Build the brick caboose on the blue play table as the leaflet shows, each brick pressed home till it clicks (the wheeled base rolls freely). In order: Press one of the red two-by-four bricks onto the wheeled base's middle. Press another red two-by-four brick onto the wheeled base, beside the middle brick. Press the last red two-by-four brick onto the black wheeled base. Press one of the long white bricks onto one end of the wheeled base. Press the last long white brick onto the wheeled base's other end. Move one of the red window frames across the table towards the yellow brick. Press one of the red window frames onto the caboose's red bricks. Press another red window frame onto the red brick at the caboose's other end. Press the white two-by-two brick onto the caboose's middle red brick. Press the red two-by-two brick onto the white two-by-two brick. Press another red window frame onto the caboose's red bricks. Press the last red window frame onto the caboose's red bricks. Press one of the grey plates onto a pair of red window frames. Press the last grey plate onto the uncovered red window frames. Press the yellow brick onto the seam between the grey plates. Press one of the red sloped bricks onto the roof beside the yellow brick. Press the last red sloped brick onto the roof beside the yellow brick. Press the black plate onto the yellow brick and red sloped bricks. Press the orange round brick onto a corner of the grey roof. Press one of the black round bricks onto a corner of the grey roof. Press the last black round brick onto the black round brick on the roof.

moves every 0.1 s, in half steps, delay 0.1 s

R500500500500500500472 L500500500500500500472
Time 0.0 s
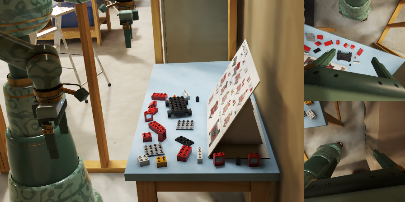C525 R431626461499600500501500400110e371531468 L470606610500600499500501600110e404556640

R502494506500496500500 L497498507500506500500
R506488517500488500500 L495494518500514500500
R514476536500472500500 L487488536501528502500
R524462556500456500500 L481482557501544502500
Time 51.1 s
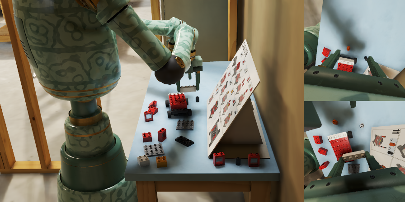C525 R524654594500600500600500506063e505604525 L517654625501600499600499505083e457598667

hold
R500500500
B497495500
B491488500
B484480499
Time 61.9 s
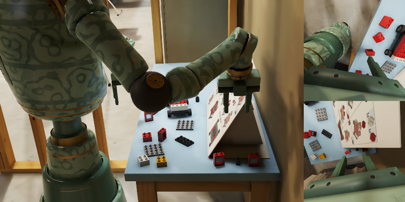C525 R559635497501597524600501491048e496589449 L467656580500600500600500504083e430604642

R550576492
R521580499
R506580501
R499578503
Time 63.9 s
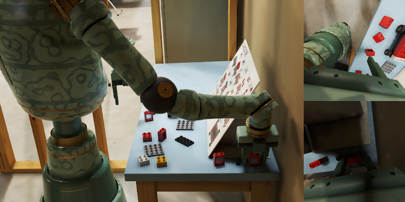C525 R564675496501597524600500495048e497599467 L467656580500600500600500504083e430604642

R500500500
R500500500500500500460
R499500498500500500460
R500498500502500499460
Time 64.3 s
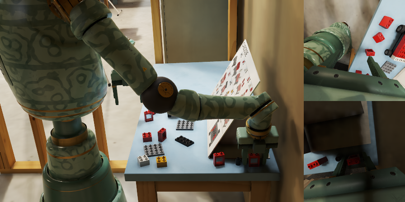C525 R564675496501597524600500495031e497599467 L467656580499600500600501504083e430604642

R500498500500500500490
R498498501500500500490
R498500501500500500490
hold
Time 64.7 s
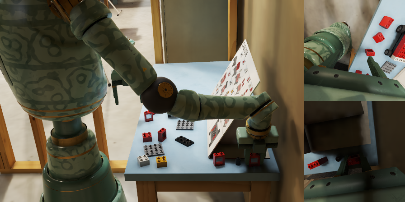C525 R564675496501597524600500495031e497599467 L467656580499600500600501504083e430604642

hold
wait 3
R499480498
R497458499
R485436502500506500500
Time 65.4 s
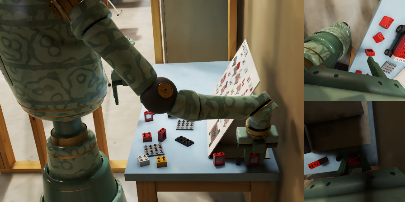C525 R564671495501597524600500495031e496599465 L467656580499600500600501504083e430604642

R467428504500516500500
R434448508500532500500e440506439
R405474515501548502500
R389490518504556502500
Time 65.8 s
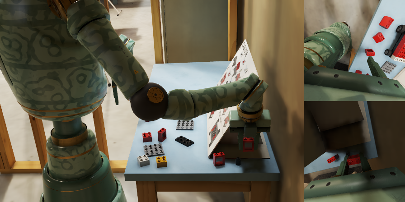C525 R555660497506597523598499478031e484599452 L467656580499600500600501504083e430604642

R384498519504558502500
R381512518502558503500e402518472
R384524519501558502500
R401544515501550502500
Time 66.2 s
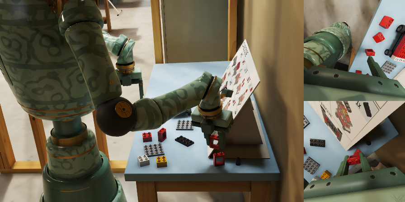C525 R530661501515597520580500439031e463603445 L467656580499600500600501504083e430604642

R422558511500538500500
R457554506500522500500
R482538502
R496518500500502500500
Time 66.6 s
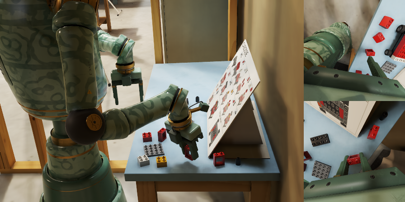C525 R516672503519597516563500422031e452607448 L467656580499600500600501504083e430604642

hold
hold
R500500500
hold
R500502500
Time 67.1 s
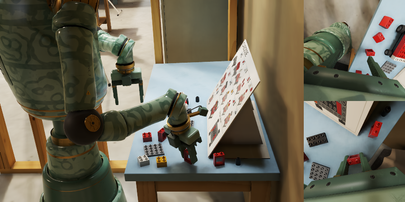C525 R516673503519597516563500422031e451607449 L467656580500600500600500504083e430604642

R500504500
R498508501
R498508501
R499508498
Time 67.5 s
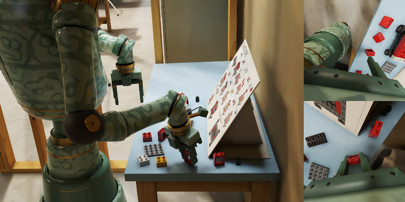C525 R516674503519597516563500422031e451607449 L467656580500600500600500504083e430604642

R499508498
R500510500
R500500500
hold
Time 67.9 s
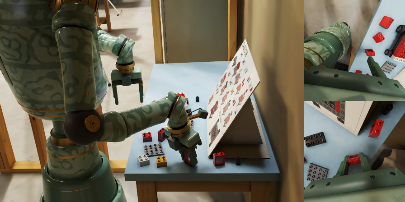C525 R516675503520597516563500422031e451607449 L466656580500600500600500504083e430604642

hold
hold
hold
hold
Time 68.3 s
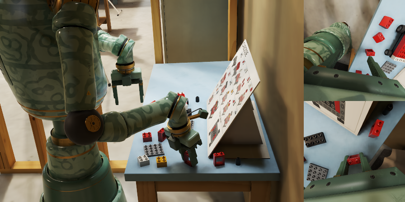C525 R516675503520597516563500422031e451607449 L466656580500600500600500504083e430604642

R498498501500500500516
R498496501
hold
hold
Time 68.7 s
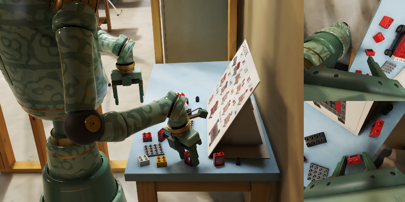C525 R516674503519597516563500422047e451607449 L467656580500600500600500504083e430604642

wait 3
R503482501500504500500
R507462500500514500487
R522448498502532499500
R538444493502550496500
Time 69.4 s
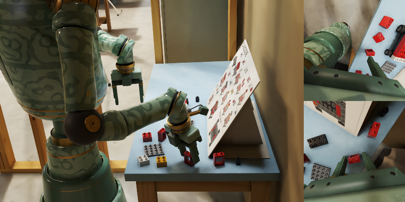C525 R518669503521597514557500418034e451608450 L467656580500600500600500504083e430604642

R557450485503562493500
R568464481502566492500
R570484477500562493500
R564502478500552496500
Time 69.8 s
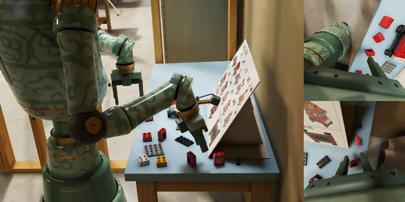C525 R530660500530595505515500401034e454613459 L467656580500600500600500504083e430604642

R548508486500536496500
R530508495501522497500
R514506500499510498500
hold
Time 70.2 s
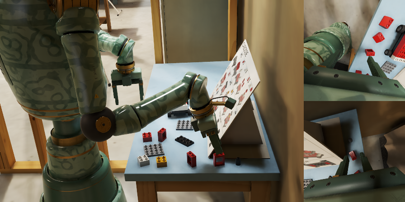C525 R539662497532595497491501400034e458615466 L467656580500600500600500504083e430604642

R500500500500500500500
hold
hold
R496504505500476500500
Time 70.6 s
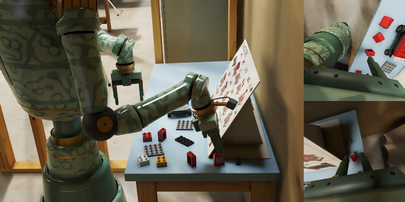C525 R539662497532595497490500401034e458615466 L467656580500600500600500504083e430604642

R494510509499456498500
R494516506499462498500
R496522505500480500500
R498526504
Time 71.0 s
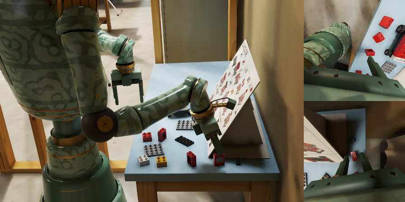C525 R539664499532595504513499401034e459612460 L467656580500600500600500504083e430604642

R498528501500498500500
R500522500
R500514500
R500508500
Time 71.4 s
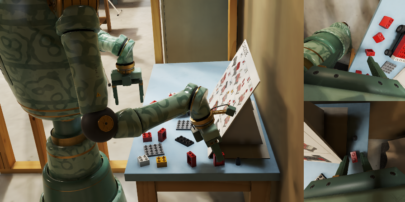C525 R539670499532595504515500401034e459613460 L467656580500600500600500504083e430604642

R500504500500500500466
hold
hold
hold
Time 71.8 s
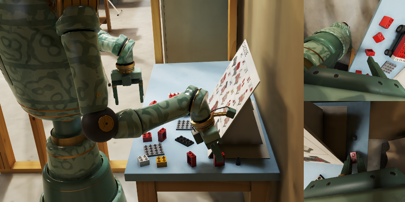C525 R539671499532595504515500401015e459613460 L467656580500600500600500504083e430604642

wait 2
R498482501
R498460501
R499438498
R500422500
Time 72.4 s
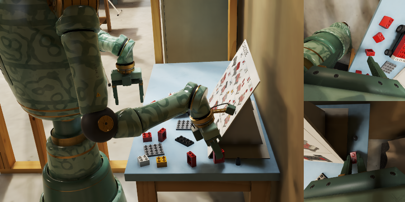C525 R538665499532595505515500401015e459612459 L467656580499600500600501504083e430604642

R499412503500498500500
R498410511500494500500
R492410540501482502500
R487412572499468503500
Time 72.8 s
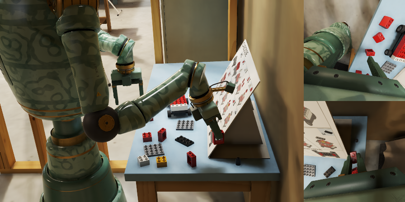C525 R538647501532594506519500402015e463612459 L467656580499600500600501504083e430604642

R483412596498456501500
R479414613500448500500
R475432618501444502500
R474452620501442502500e565494561
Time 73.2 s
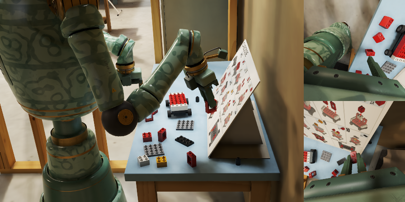C525 R534628522529595516550499413015e477611469 L467656580500600500600500504083e430604642

R474474620501444502500e549498571
R475490618500444500500e535500575
R473498619500444500500e526498578
R472498617503444501500e523496580
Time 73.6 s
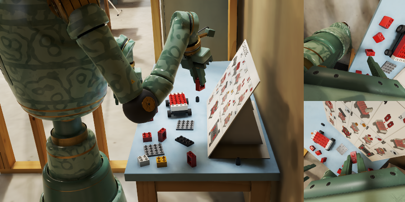C525 R529624547519595525581499441015e486611484 L467656580499600500600501504083e430604642

R472498617503444501500e520492584
R472502617500444500500e517488586
R473514614500446500500e510486583
R474530609502448499500e500486575
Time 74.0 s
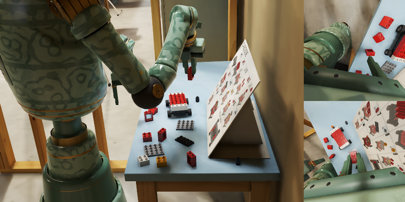C525 R523626575505595530598500482015e489608502 L467656580500600500600500504083e430604642

R479550587502458499500
R484566557502472499500
R492576529502486499500
R498580508
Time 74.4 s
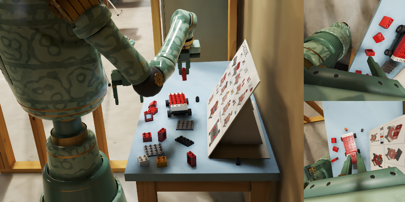C525 R520637588498595531600501504015e488607510 L467656580500600500600500504083e430604642

R500578500
R500572500502500499500
R500556500
R499538498
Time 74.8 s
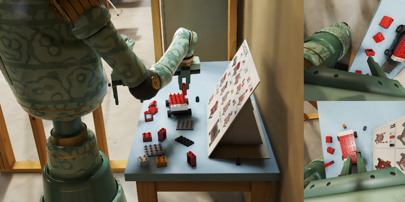C525 R520653588498595531600500505015e485609509 L467656580500600500600500504083e430604642

R499518498
hold
hold
hold
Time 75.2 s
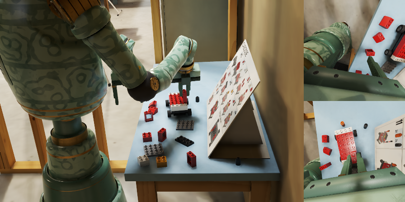C525 R520656588498595532600500505015e485609508 L467656580500600500600500504083e430604642

R499502503501502502500
R500506507
R500506507502502499500
R499504506
R498504501
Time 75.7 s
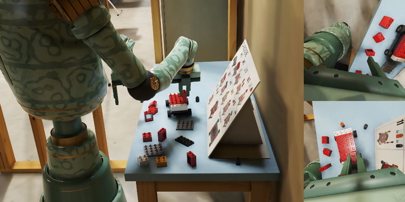C525 R520657589498595532600500504015e485609509 L467656580499600500600501504083e430604642

R498504501
R500504500
R502504499
R502510499
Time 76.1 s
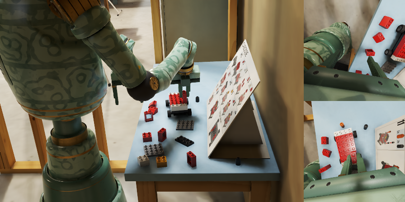C525 R520658589498594533600500504015e485609509 L467656580500600500600500504083e430604642

R501514497
R501512497
R501512497
R499508498
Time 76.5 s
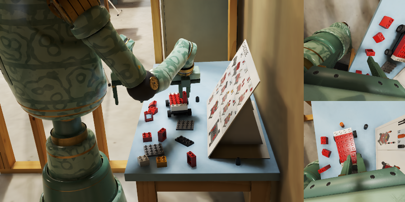C525 R520658589498594533600500504015e485609509 L466656580500600500600500504083e430604642

R500506500
R500504500
hold
R499504498
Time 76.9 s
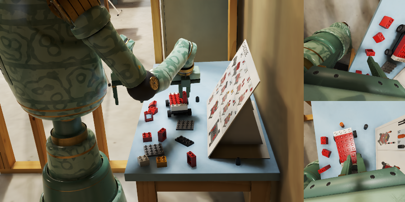C525 R520658590498594533600500504015e485609509 L466656580500600500600500504083e430604642

hold
hold
R500500500
hold
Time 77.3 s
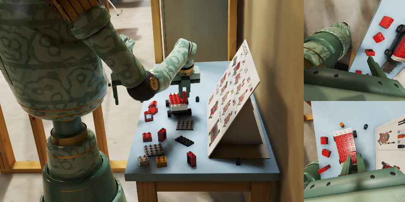C525 R520658589499594533600500504015e484609509 L467656580500600500600500504083e430604642

hold
hold
R500500500500500500520
hold
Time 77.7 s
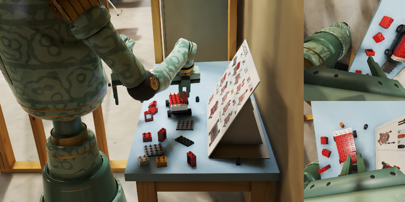C525 R520658590498595533600500504017e485609509 L467656580500600500600500504083e430604642

hold
hold
R499498498
R499486498
R499472498
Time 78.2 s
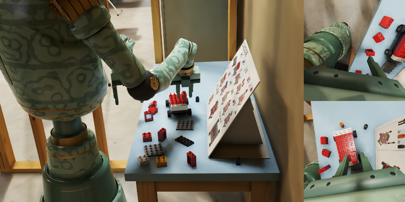C525 R520658589498595533600500504035e485609509 L467656580500600500600500504083e430604642

R498454497
R496444493498500501500
R485456472496500500500
R474480443493498500515
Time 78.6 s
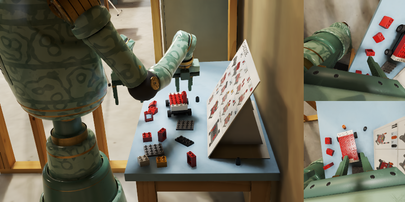C525 R519648588498595532600500504035e485609507 L467656580499600500600500504083e430604642

R459496417490498499500
R451502401488498500500
R447504394487496501500
R448504391486496500500e466514417
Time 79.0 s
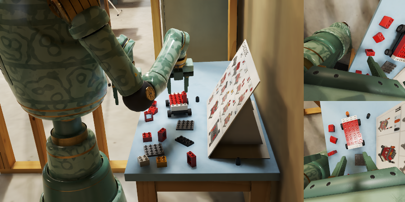C525 R510647570499597526600500505050e479614491 L467656580499600500600501504083e430604642

R448502391486498500500e464508416 L506492494500502500500
R448504391484498501500e466500413 L512484485500506500460
R448510391484498501500e466492408 L523484469500514500460
R447518389486496500500e461484404 L536488456500522500461
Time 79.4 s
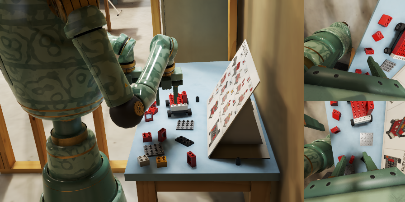C525 R499647547499599516600500507050e471614473 L468654578499600500600501501057e434604639

R447536389486496500500e450478402 L545494443500528500500
R446558392486498500500 L550498437500530500500
R447572394486498500500 L553500434500532500500
R449572397488498500500 L553502434500532500500
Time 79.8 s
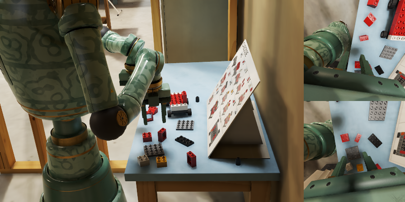C525 R486658522500600505600500509050e460608452 L480653564499600500597501477033e445603626

R459558417490498499500 L553510434499532498500
R474538443493498500500 L553522434499532498500
R486520471 L551532439499530498500
L546538445499526498500
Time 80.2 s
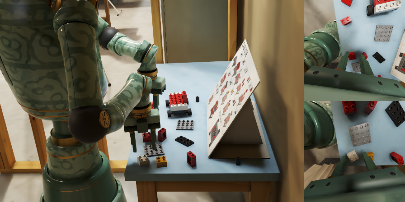C525 R480667509500600500599500511050e455601442 L490656551499600501590502457033e453601610

L533532458499520498500
L521520473499512498500
L510510486498506497500
hold
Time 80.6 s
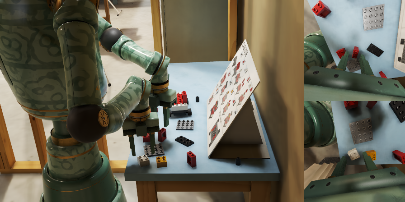C525 R480668508500600500599500511050e455601442 L496662543499600501584502446033e455599602

hold
L498500501500500500500
hold
L500508500
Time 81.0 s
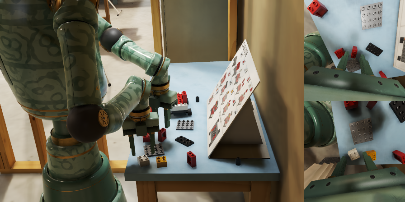C525 R480668508500600500599500510050e455601442 L496663543500600500584501446033e455599602

L499518503500502500500
L499528503
L498534501500502500500
L500530500
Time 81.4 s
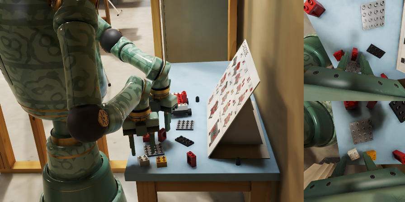C525 R480668508500600500599500510050e455601442 L496668543499600500583501445033e454600600

L500520500
L498512501
hold
hold
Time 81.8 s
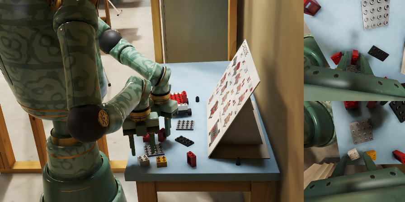C525 R480668508500600500599500510050e455601442 L496671543499600500583501444033e454601600

L500500500500500500466
hold
hold
hold
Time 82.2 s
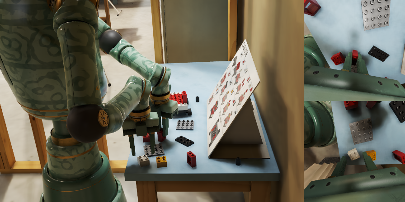C525 R480668508500600500599500510050e455601442 L496672543499600500583501444015e454601600

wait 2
L500480500
L502458506500498500500
L510434531500492500500
L521418560500484500500
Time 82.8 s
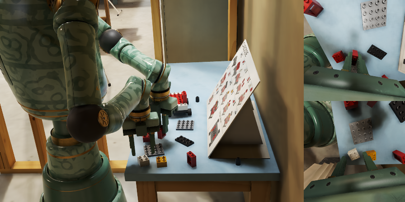C525 R480668508500600500599500510050e455601442 L496666544500600500584500446015e455600604

L532410588500476500500
L539414606501470502500
L541434614501468502500
L539458615501468502500
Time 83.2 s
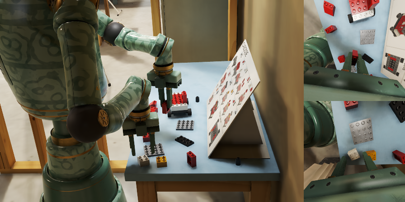C525 R480668508500600500599500510050e455601442 L505646567500600500593500464015e457595621

L539482615501468502500
L539496615501468502500
L539506615500468500500
L538514613502468499500e483496537
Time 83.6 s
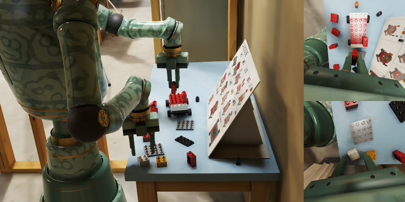C525 R480668508500600500599500510050e455601442 L512644588499600500599501485015e455591634

L532534596502472499500
L524552575502480499500
L514550541502490499500
L505536516501496497500
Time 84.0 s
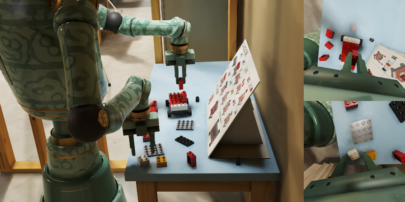C525 R480668508500600500599500510050e455601442 L518652607499600500600501503015e453592636

L501518502
hold
hold
hold
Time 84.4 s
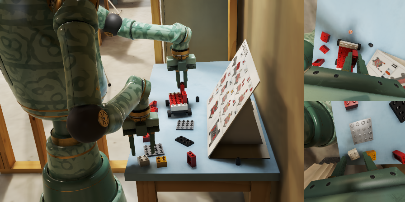C525 R480668508500600500599500510050e455601442 L519656607500600500600500504015e453593635

L499504498
L499508498
L499508498
L499506498
